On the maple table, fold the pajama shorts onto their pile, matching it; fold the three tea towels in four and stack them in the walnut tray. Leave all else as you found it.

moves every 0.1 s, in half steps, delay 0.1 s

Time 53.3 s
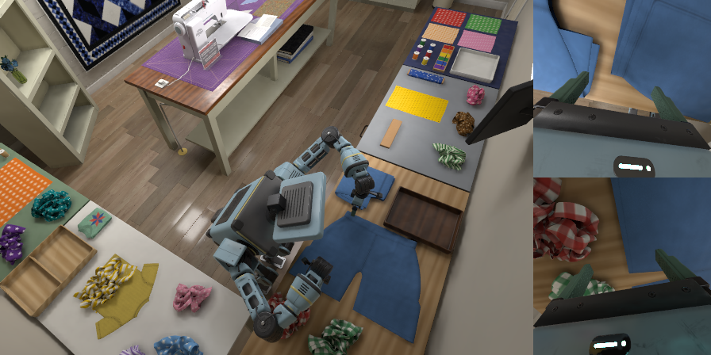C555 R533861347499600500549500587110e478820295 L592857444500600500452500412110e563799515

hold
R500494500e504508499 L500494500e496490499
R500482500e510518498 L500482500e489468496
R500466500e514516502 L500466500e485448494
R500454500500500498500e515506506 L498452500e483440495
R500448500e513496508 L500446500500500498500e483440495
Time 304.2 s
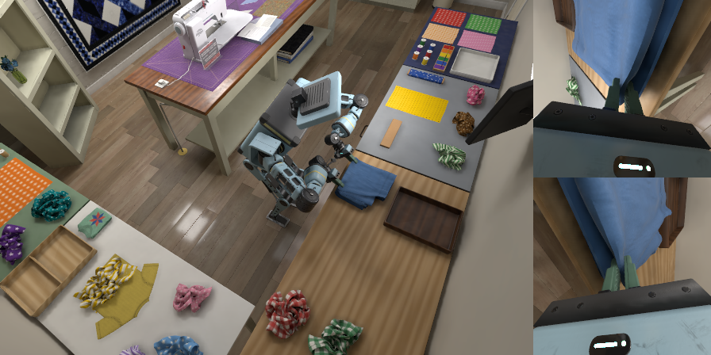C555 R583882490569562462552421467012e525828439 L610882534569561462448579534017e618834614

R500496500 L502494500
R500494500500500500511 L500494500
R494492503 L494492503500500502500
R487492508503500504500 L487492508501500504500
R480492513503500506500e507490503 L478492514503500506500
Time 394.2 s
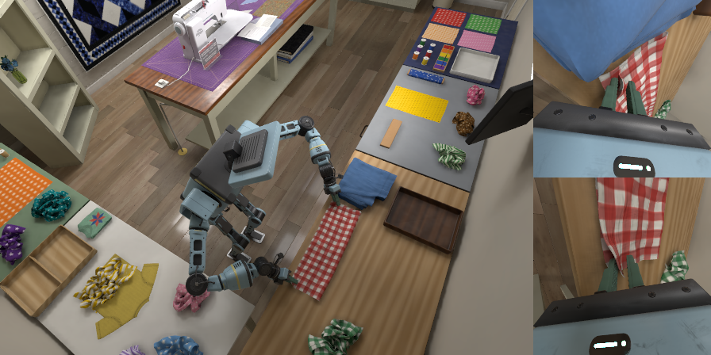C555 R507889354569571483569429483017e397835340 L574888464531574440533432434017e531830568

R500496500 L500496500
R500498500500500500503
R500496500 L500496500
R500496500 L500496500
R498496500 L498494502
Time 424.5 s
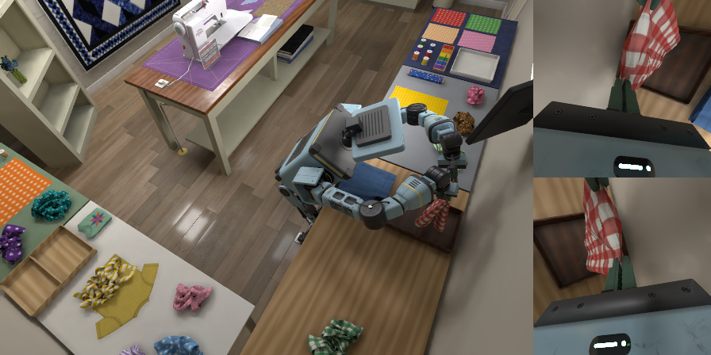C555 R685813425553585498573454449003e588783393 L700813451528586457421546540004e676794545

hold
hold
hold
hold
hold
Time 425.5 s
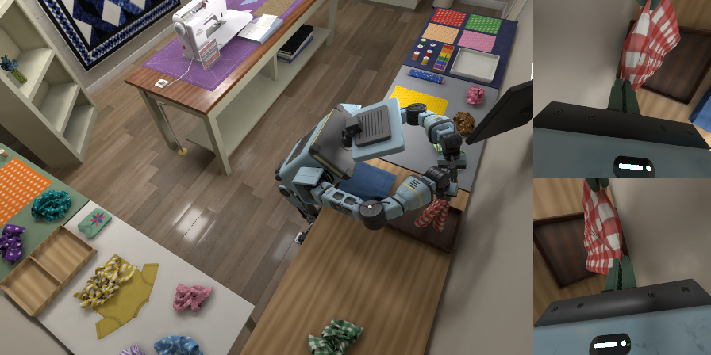C555 R685813425553585498573454449003e588783393 L700813450529586457421546540004e675794545

hold
hold
hold
R506500497 L506500497
R515500492498500498500 L513502494498498498500
R528502485497498496500 L524502486495496497500
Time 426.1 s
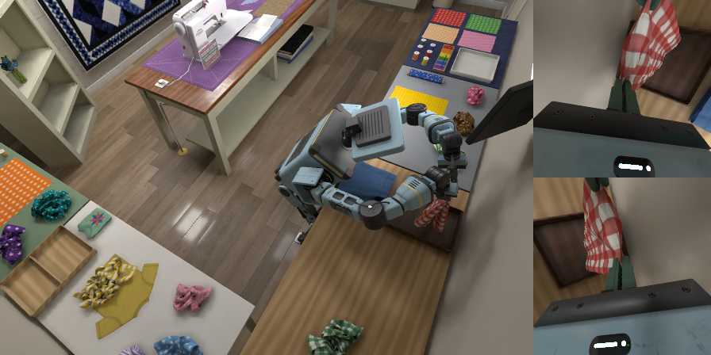C555 R685813425553585498573454449003e588784393 L700813450529586457421546540004e675794545

R537504480495498495500 L535504480495496495500
R547504474495498495500 L543504477495496493500
R552504469493496493500 L549506474495496493500
R556506469493496493500 L552506471493494493500
R559508466493498493500 L554508469493494491500
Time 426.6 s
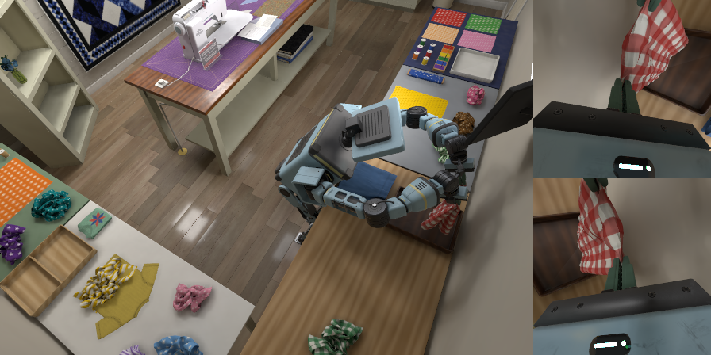C555 R696814419556583496572449453003e593786397 L710814445534583455422551535004e675796540

R560508468493498491500 L554508471493494491500
R556508469493496491500 L550508472493494493500
R548508472493498493500 L545508475493494493500
R541510477495498495500 L537510478493496493500
R530512485495498495500 L526512486495498495500e496500486
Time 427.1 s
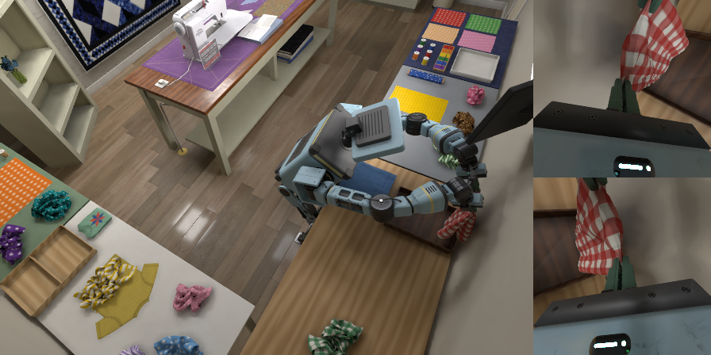C555 R712817410562578492570441459003e604792407 L724817436542577451424559527004e672800530

R518514489 L517512491497498496500e497502494
R507516495 L506514497
R500520500 L500520500
R494528503500502498500 L496530503
R492532503 L494532503500502500500
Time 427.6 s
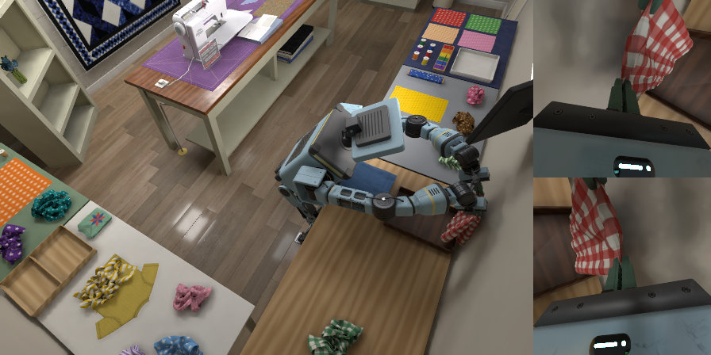C555 R715821408563577491569439461003e604795406 L727821435544575451425561525004e673802530

R491532506502502500500 L493532505
R489530506 L491530506502502500500
R485524508502502500500 L489526506
R483522509502502502500 L485520508502502500500
R480518511504502501500 L482520511502504502500
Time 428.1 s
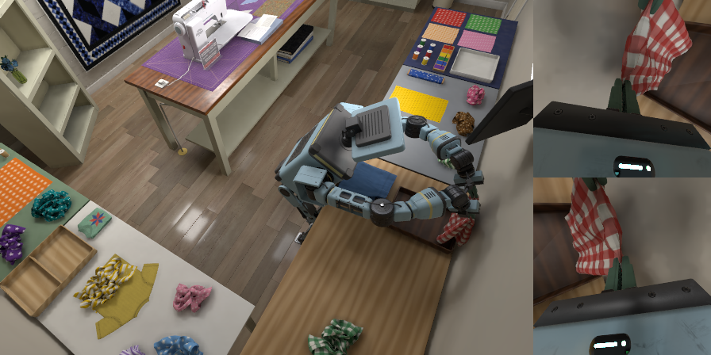C555 R712829410563577491568439459003e602797402 L725829436543575451425561527004e675805533

R476518514504502501500 L480520513504504501500
R472520515502502502500 L476520514505504503500
R470522515503502504500 L474520512e507500517
R470522517505502503500e483496482 L474524514505502503500
R470526517 L472526517
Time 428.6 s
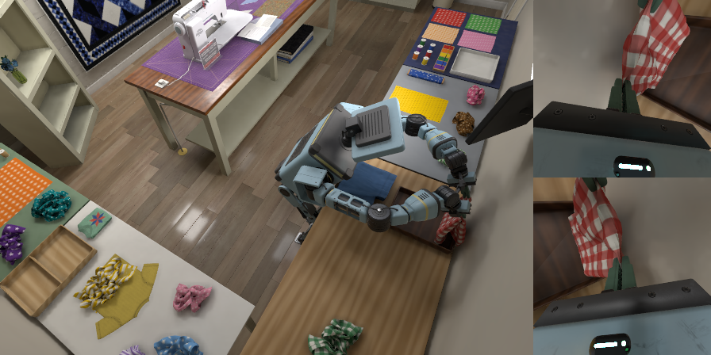C555 R705835414562578492568442456003e597797395 L719835439540578452425558531004e677807540

R468528517503500504500 L469530519503502504500
R464532518503502504500 L467532519503504504500
R463534520505502503500 L467534519505504503500
R463536522505500503500 L465536520505502503500
R463536520503500506500 L465536520505502503500
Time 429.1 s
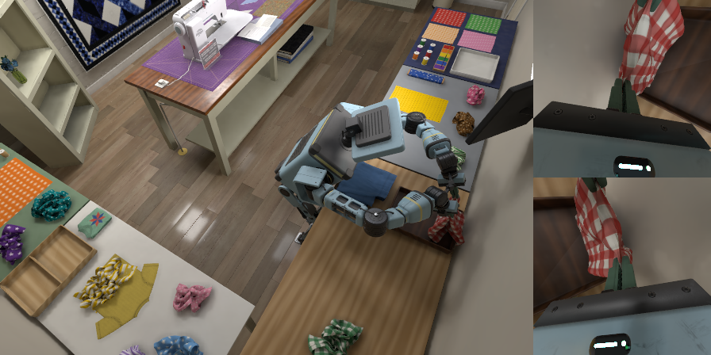C555 R697842418560580493569445453003e593798391 L711842444537580453424555534004e678811545

R463536520503502506500 L465536520503502506500
R465534522503502504500 L465536520503502506500
R465534520503500504500 L467534519503502504500e503508518
R467532519503500504500 L467532519505502503500
R466532518503500504500 L466532518505502503500
